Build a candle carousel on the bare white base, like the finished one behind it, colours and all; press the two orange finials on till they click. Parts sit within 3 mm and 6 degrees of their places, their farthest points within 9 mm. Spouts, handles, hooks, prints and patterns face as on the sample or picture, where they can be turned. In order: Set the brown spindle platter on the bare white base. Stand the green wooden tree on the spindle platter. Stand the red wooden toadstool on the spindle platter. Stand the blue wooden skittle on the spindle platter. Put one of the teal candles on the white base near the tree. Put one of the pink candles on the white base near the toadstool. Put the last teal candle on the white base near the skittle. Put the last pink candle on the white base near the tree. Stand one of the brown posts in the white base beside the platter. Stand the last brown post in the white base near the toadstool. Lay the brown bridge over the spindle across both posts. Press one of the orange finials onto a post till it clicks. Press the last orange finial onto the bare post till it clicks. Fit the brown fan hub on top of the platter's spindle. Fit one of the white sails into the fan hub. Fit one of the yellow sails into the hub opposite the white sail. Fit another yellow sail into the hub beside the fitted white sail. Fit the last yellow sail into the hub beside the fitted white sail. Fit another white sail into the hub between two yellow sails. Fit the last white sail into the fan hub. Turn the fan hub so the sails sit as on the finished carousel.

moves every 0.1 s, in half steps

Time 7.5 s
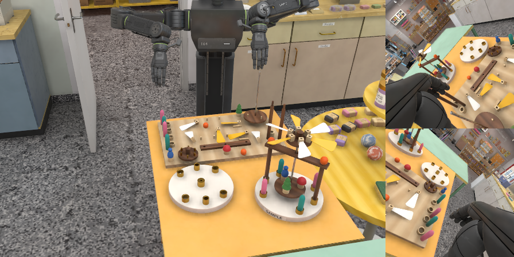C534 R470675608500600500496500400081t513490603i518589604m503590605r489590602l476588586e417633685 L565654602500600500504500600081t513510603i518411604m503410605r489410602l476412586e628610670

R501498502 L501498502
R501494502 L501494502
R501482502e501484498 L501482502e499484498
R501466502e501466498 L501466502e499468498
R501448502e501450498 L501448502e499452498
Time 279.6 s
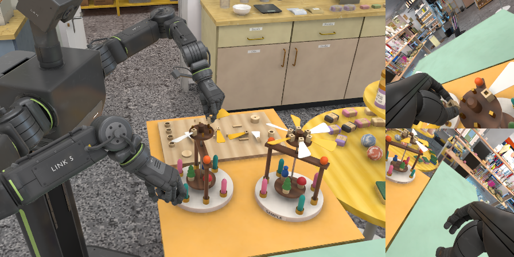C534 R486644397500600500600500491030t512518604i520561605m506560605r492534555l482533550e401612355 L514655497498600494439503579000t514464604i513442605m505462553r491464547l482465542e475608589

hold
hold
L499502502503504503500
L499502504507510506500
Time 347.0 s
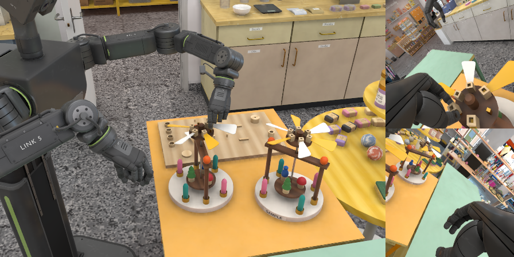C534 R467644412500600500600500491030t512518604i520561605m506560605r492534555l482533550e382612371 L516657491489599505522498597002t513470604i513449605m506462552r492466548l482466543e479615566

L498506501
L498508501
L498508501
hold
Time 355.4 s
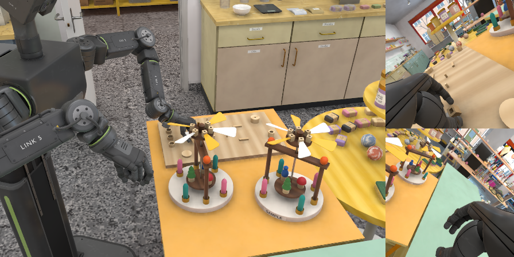C534 R467644412500600500600500491030t512518604i520561605m506560605r492534555l482533550e382612371 L501718558526596491407523470012t513478604i513443605m505463562r491466556l482468550e448635611

Li500504500
L498502499t500496500i500504500
L498502499t500496500i500504500
L498502499i500505500
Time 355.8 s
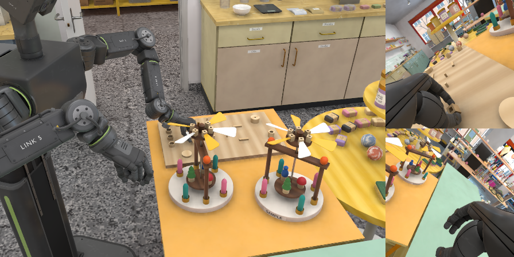C534 R467644412500600500600500491030t512518604i520561605m506560605r492534555l482533550e382612371 L501719558526596491407523470005t513473604i513448605m505463562r491466556l482468550e448635611

Lt499500500i500501500
Lt500494498i501508497m500500499r500500499
Lt501487496i502514495m500500497r500500497l501499498
Lt502483494i503517493
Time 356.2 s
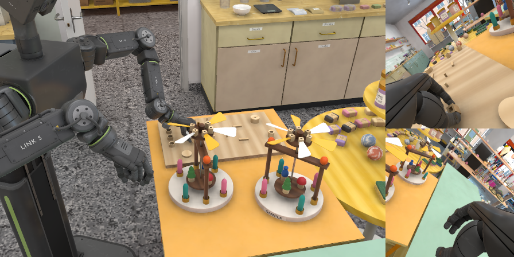C534 R467644412500600500600500491030t512518604i520561605m506560605r492534555l482533550e382612371 L501719558526596491407523470003t513472604i513450605m505463561r491466555l482467549e448635610

Lm500500497
Lt502483494i503516494m500500497r500500498l501500498
L499490502r500500498
L499470502m500500497r500500498l500500498
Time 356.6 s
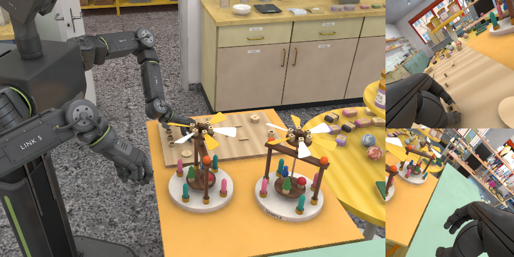C534 R467644412500600500600500491030t512518604i520561605m506560605r492534555l482533550e382612371 L501719558526596491407523470002t513471604i514450605m505463558r492466552l483467547e448635611

L498448499r500500498l500500498
L498430499
L499410489501500504500m500500498r500500498l500500498
L502394471502500507500
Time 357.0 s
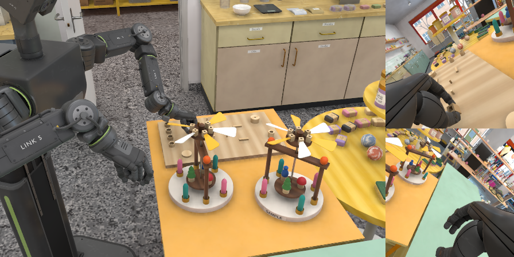C534 R467644412500600500600500491030t512518604i520561605m506560605r492534555l482533550e382612371 L501709557526596491407522470002t513471604i514450605m505463556r492467550l482467545e444631614

L504386447501500511500e512470495
L507388423501500511500m500499498r500499499l500499499e542470476
L506396408502500509500e565468460
Re504502501 L506408404500500508500e577454444
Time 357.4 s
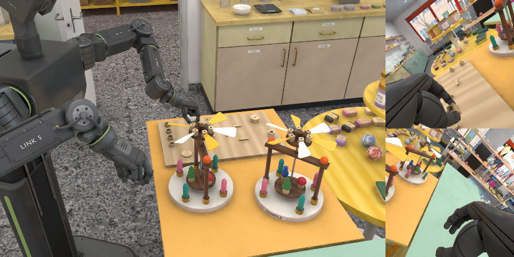C534 R467644412500600500600500491030t512518604i520561605m506560605r492534555l482533550e382612371 L502691547521597492406517470002t513471604i514450605m505462553r492466548l482466543e448627611

L505416406500500508500e584422430
L507414407502500509500t503483493r500499499l500499499e585386409
L508408403504500509500e578370397
L507402398504500509500e561360384
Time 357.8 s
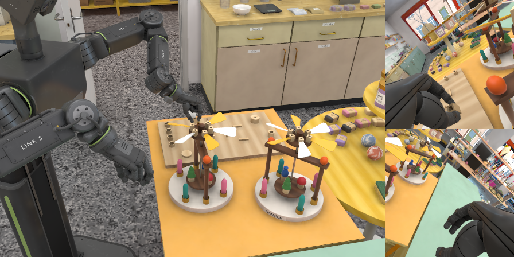C534 R467644412500600500600500491030t512518604i520561605m506560605r492534555l482533550e383613371 L503678531516598492405513470002t513470604i514450605m505462553r492465548l481465543e462612599

L508398394501498511500e542358377
L507398392501498511500t503485495i502517493r500499499e521356371
L507400392501498511500e501360368
L508408396501500511500e490382377
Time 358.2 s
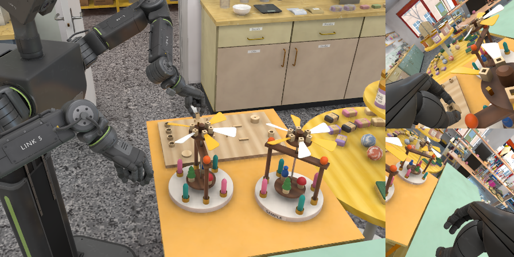C534 R467644412500600500600500491030t512518604i520561605m506560605r492534555l482533550e382612371 L505662514510599494405508469002t514471604i514450605m505462553r492464547l481465542e467589579

L507422405502500509500e489418395
L504458426500500506500e498460423
L501496452499500504500t501484494e508492448
L500514477
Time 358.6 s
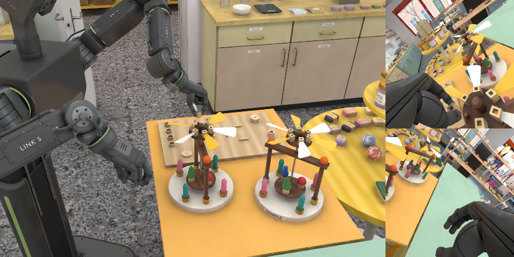C534 R466644412500600500600500491030t512518604i520561605m506560605r492534555l482533550e382613371 L506653501506600495405504469002t515471604i513450605m505462553r492464547l481465542e466579564

L500514494
hold
hold
hold
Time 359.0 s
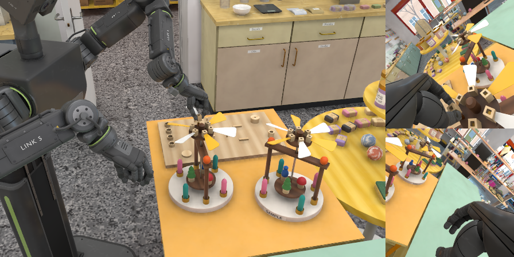C534 R467644412500600500600500491030t512518604i520561605m506560605r492534555l482533550e382613371 L506655499506600494405504469002t515471604i513450605m505462553r492464547l481465542e467580563

hold
hold
Lt500484494
L499500504
